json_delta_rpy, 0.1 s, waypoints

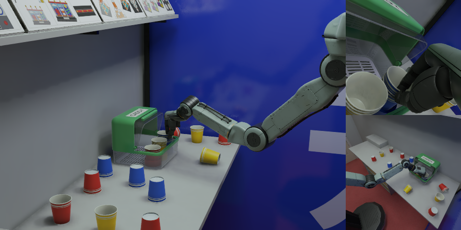R 848 -194 109, 25 -17 -96, 74 -61 30, 0, tips 20 49 148, 23 64 150, 8 54 76, -13 51 67. Base. Camera -158 1530 742, 48 -84 -26, -87 -50 1

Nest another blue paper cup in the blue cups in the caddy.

{"arm": {"position": {"x": -0.6, "y": 0.2, "z": -2.0}, "rotation": {"roll": 0.0, "pitch": -0.1, "yaw": 0.0}, "thumb": {"thumb_x": 0.7, "thumb_y": 8.4, "thumb_z": -3.0}, "index": {"index_x": 1.1, "index_y": -8.1, "index_z": -3.0}, "middle": {"middle_x": 0.0, "middle_y": -0.9, "middle_z": 0.5}, "ring": {"ring_x": 0.0, "ring_y": 0.0, "ring_z": -0.1}}}
